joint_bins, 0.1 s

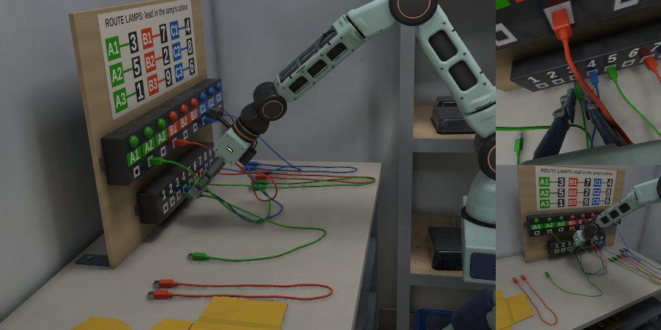R joints -4 26 4 103 -28 11 30, 694 74 89, 67 3 -74, 5 -100 0, 14. Torso joints 255. Base. Camera 145 1249 570, 32 -89 -32, -95 -31 -7

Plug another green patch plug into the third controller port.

129 130 129 124 128 130 127 0 128 128 128 128
